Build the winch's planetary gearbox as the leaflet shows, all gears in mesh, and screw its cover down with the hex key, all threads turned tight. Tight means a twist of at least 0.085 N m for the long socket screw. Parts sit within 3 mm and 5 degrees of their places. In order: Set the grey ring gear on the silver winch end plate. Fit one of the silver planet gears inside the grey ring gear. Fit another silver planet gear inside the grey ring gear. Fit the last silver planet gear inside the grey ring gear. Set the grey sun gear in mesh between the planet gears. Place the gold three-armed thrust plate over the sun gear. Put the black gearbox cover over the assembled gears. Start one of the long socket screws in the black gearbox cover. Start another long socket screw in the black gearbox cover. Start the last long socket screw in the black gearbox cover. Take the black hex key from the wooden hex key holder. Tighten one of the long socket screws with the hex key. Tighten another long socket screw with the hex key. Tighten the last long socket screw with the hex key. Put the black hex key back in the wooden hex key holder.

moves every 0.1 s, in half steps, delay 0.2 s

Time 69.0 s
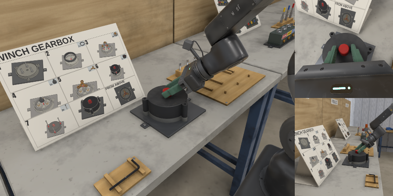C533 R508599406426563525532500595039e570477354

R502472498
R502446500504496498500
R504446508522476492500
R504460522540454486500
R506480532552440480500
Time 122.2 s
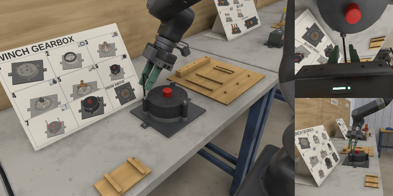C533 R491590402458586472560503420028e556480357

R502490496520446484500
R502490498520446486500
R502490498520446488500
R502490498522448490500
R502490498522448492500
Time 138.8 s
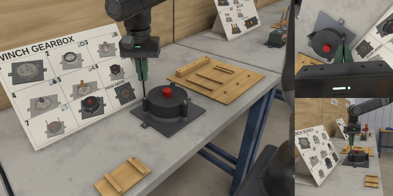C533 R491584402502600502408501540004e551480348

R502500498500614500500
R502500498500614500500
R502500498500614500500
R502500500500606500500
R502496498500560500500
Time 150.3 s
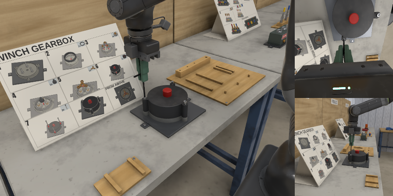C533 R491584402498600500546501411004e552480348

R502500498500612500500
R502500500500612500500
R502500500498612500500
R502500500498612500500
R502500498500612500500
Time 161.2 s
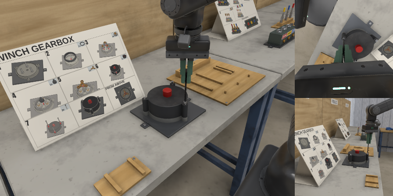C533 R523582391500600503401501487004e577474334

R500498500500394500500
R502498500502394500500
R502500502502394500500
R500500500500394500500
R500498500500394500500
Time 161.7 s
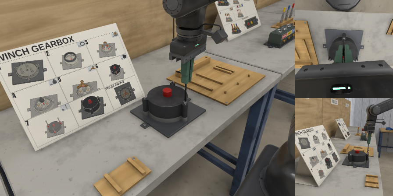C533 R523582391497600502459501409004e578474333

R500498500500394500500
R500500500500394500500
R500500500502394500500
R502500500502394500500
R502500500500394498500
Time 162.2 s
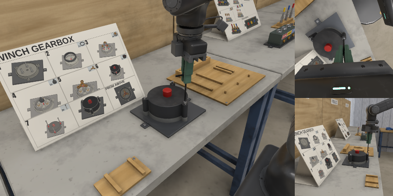C533 R523582391497600499547501412004e578474334

R500500500500394498500
R498500500500394500500
R500498500500394500500
R500498500500402500500
R500502500500440500500
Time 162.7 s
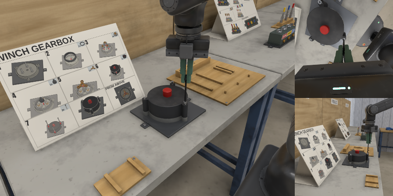C533 R523582392499600497600500494004e576474335

R500504500500480502500
R502504500
R502504500500504500500
R500506500500510500500
R500506500500514500500
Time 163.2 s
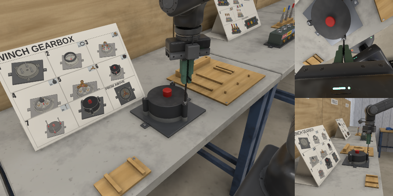C533 R523583392500600497598501519004e575474336

R500504500502510500500
hold
hold
R500502500500500500500
R500502500500508500500
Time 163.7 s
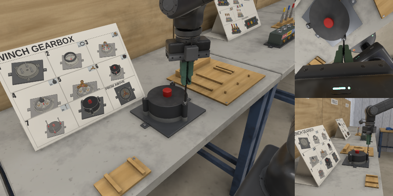C533 R523583392499600498599501513004e575474336

R500502500500550500500
R502502500500592500500
R502502500500612502500
R502502500500616500500
R500502500500616500500
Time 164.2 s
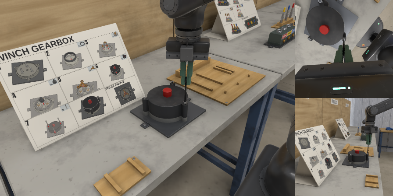C533 R523583392498600498590501456004e576474335

R500502498500616500500
R500502498500616500500
R500502500500616500500
R500502500498614500500
R500502500500614502500
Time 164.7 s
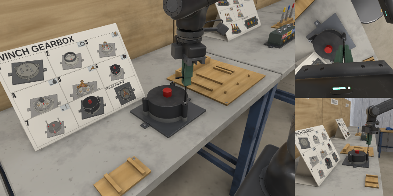C533 R523583391497600501501501400004e577474334

R500502500500616502500
R500502500500616500500
R498502500500614500500
R500502500500614500500
R500502500500616502500
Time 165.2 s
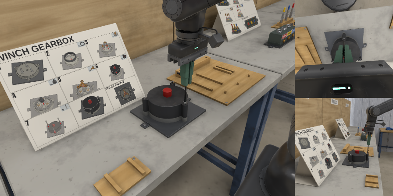C533 R523583391499600503412501453004e577474334

R500502500500616502500
R500502500500614502500
R500502500500614500500
R500502502500614500500
R500502502500614500500
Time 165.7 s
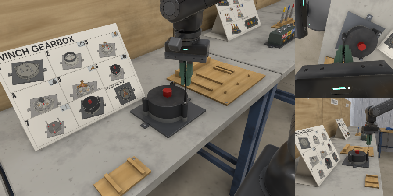C533 R522584391502600502418500557004e576474335

R500502500500616502500
R502502500500616502500
R500502500500614500500
R500500500500606500500
R500498500500560500500
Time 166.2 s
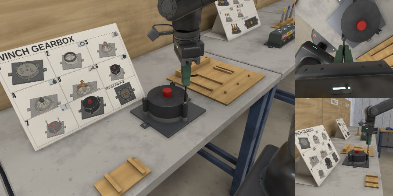C533 R522584391503600499524500597004e574474336

R500494500500512500500
R500490500500494500500
R500490500500486500500
R502494500500452500500
R500498498500414500500
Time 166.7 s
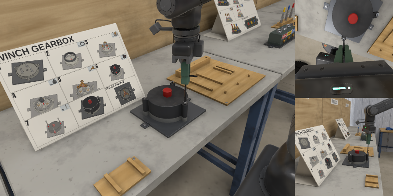C533 R522582392502600499534500594004e575474336

R500498498500398500500
R500498500500394500500
R502500500500394500500
R502500498500394500500
R502500498500394500500
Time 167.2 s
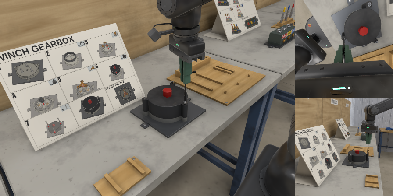C533 R522582391503600501445500583004e576474335

R500500500500394500500
R500500500500394500500
R502500500500394500500
R502498498500396500500
R500498500500396500500
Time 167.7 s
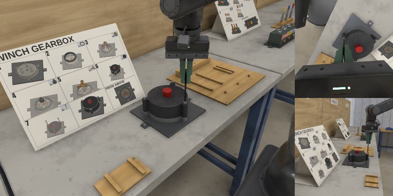C533 R523582391500600503400500497004e577474334

R500500500500394500500
R502500500502392500500
R502500500502394500500
R500498500500394500500
R500500500500394498500
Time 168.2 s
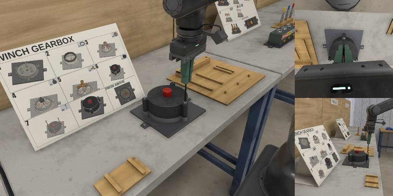C533 R523582391497600502458501409004e578474333

R500500500502394500500
R500500500500394500500
R502498500500394500500
R502500502500394500500
R500500500502394500500
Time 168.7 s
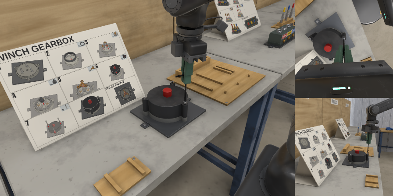C533 R523582391497600499547501412004e577474334

R500500500502394500500
R500500500500394500500
R500500500500394500500
R500498500500402500500
R500500498500438500500
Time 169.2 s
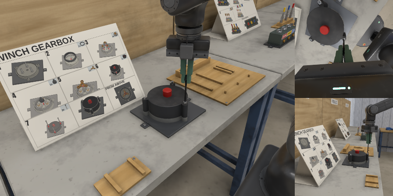C533 R523582392499600497600501493004e576474335

R500504498
R500504500
R500504500500504500500
R502506500500510500500
R502506500500516500500
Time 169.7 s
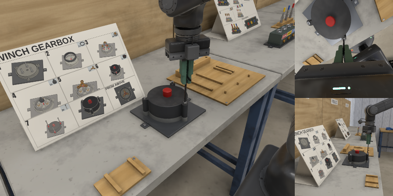C533 R523583392500600497598501519004e575474336

R500504500
hold
hold
R500502500500550500500
R500502498500598500500
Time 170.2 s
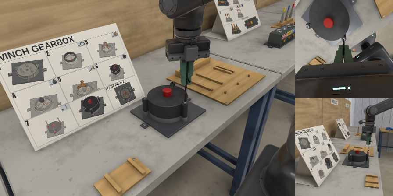C533 R523584392500600497599501513004e575474336

R502502498500614500500
R502502498500616500500
R500502498500616500500
R500502498500616500500
R500502500500616500500
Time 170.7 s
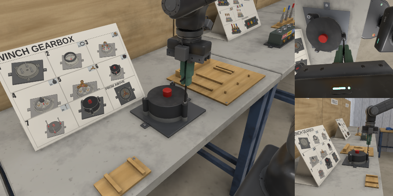C533 R523584391497600499562501422004e576474335

R500502500498616500500
R500502500498616502500
R500502500500614502500
R500502500500614500500
R500502500500616500500
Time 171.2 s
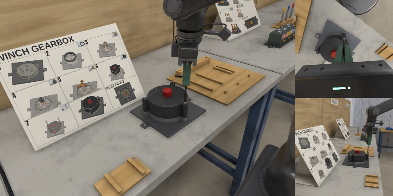C533 R523584391497600502459501409004e577474334

R500502500500616500500
R500502500500616500500
R500502500500616502500
R500502500500614502500
R500502500500614500500
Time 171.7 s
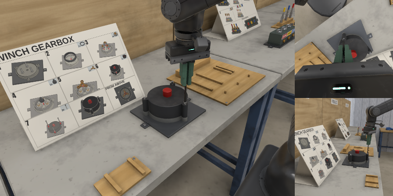C533 R523584391500600503400500506004e576474334

R500502502500616500500
R500502502500616502500
R500502502500614502500
R500502500500614500500
R500502500500616500500
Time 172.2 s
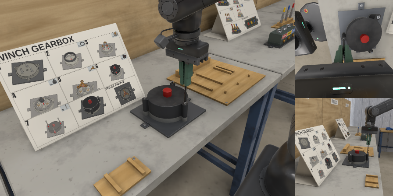C533 R522584391502600501450500587004e575474336

R502502500500616500500
R502500500500606500500
R500498500500560500500
R500494500500512500500
R500490500502494500500
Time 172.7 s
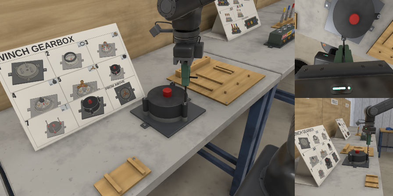C533 R523584392502600498539501592004e574474336

R500490500502486500500
R502494498500452500500
R500498500500414500500
R500498500500396500500
R500500498500394500500
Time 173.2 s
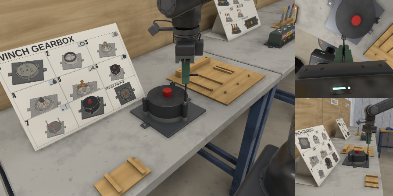C533 R522582392502600500503500600004e575474335

R502500498500396500500
R502500500500394500500
R500498500500394500500
R500498500500394500500
R502500498500394500500
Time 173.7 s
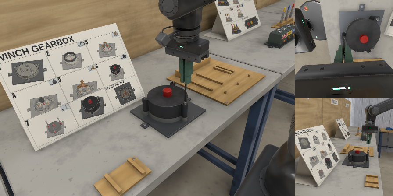C533 R522582391501600503411500546004e576474334

R502500498500394500500
R500500500502394500500
R500500500502394498500
R500500500500394498500
R502500500500394500500
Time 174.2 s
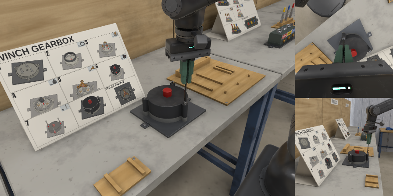C533 R523582391499600503414501449004e578474334

R502498500500394500500
R502498498500394500500
R500500500500394500500
R500500500502394500500
R500500500502394500500
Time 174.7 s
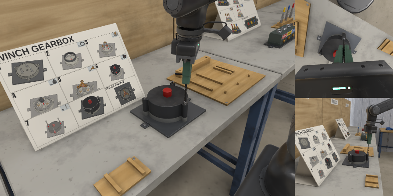C533 R523582391497600501488500401004e578474334

R500498500500394500500
R500498502500394500500
R502500500502394500500
R502500500502394500500
R500500500500394498500
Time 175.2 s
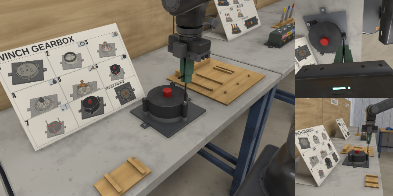C533 R523582392497600499578501438004e577474334

R500500500500394498500
R500500500500402500500
R500500500500440502500
R500502500500480500500
R502504498500498500500
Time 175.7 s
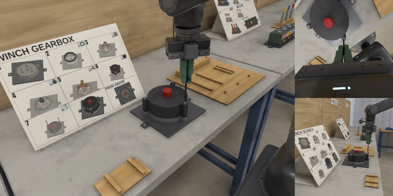C533 R523582392500600497598501519004e576474335

R500506498500504500500
R500506500500510500500
R500506500500514500500
R502504500500510500500
hold
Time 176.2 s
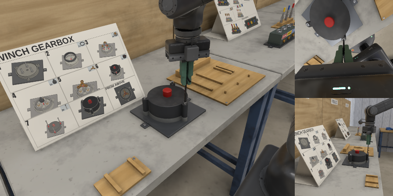C533 R523584392500600497599501514004e575474336

hold
R500502500500550500500
R500502500500598500500
R500502498500614500500
R500502498500616500500
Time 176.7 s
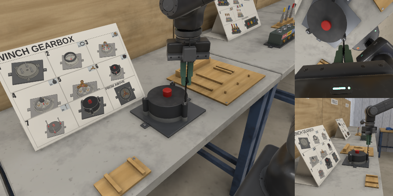C533 R523584391498600497594501466004e575474336

R500502498500616500500
R500502500500616500500
R500502500500616500500
R500502500500616502500
R500502500500614502500
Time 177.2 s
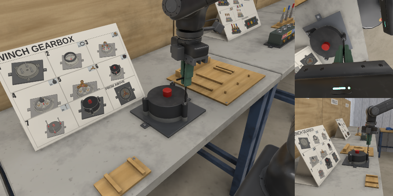C533 R523584391497600500523501403004e576474335

R500502500500614500500
R500502500498616500500
R500502500500616502500
R500502500500614500500
R500502500500614500500
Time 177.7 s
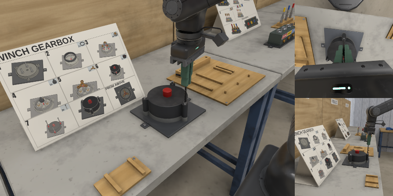C533 R523584391498600503424500435004e577474334

R500502500500616500500
R500502500500616502500
R500502500500614502500
R500502502500614502500
R500502502500616500500
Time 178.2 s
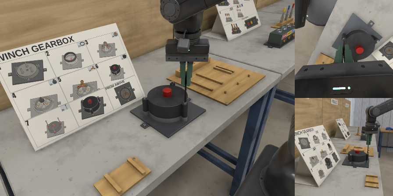C533 R523584391501600503407500538004e576474335

R500502502500616500500
R500502500500616500500
R502502500500614502500
R502502500500614502500
R500500500500606500500
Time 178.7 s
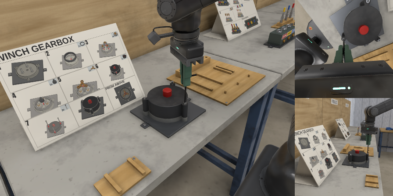C533 R523584392502600500492500600004e574474336

R500498500500560498500
R500494500500512500500
R500490500502494500500
R500488500502488500500
R500494500500452500500
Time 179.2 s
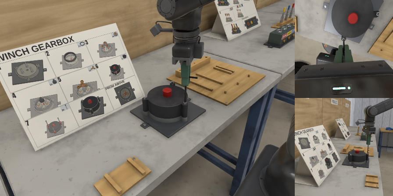C533 R523583392502600499537500593004e575474336

R500498500500414500500
R500500498500398500500
R502500498500394500500
R502500500500394500500
R500498500500394500500
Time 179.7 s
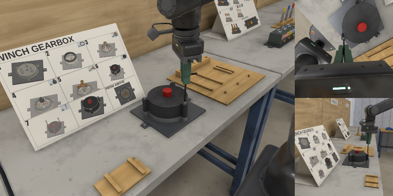C533 R522582391502600501463500593004e576474335

R500498498500394500500
R502500498500394500500
R502500500500394500500
R500500500500394498500
R500500500500394498500
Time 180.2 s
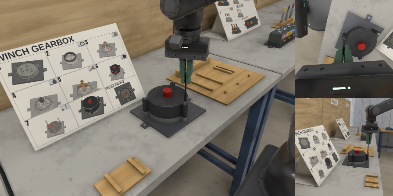C533 R523582391500600503402500517004e577474334

R500500500500394500500
R502500500500394500500
R502498498502394500500
R500498498502394500500
R500500500500394500500
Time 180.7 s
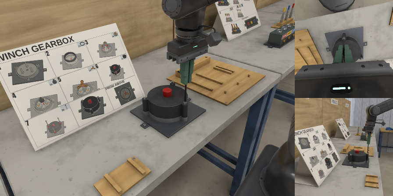C533 R523582391498600503433501426004e578474334

R500500500500394500500
R502500500500394500500
R502498500500394500500
R500498500502394500500
R500500500502394500500
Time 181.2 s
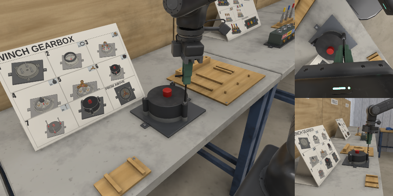C533 R523582391497600500528501404004e577474334

R502500500500394498500
R502500500500394498500
R500500500500394500500
R500500500500394500500
R500500500500402500500
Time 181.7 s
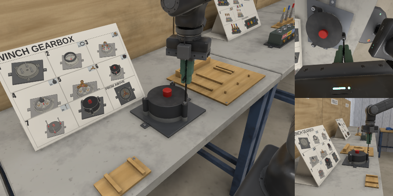C533 R523582391499600497599500483004e576474335

R500500500500440502500
R500502500500480502500
R500504500
R500506500500504500500
R500506500500510500500
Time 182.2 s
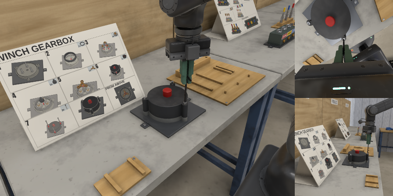C533 R523583392499600497598501520004e575474336

R500506500500514500500
R500504500502510500500
hold
hold
R500502500500548500500
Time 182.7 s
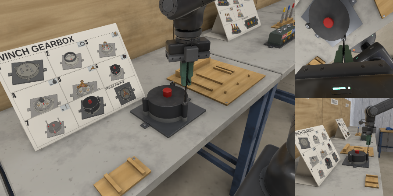C533 R523584391500600498599501513004e575474336

R502502500500596500500
R502502500500610502500
R502502500500612500500
R500502500500612500500
R500502500500612500500
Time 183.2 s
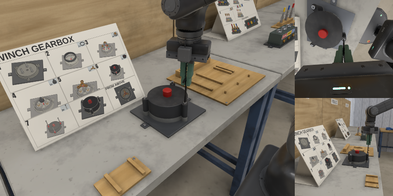C533 R523584391497600498579501439004e576474335

R500502500500612500500
R500502500500614500500
R500502500500614500500
R500502500500612502500
R500502500500612502500
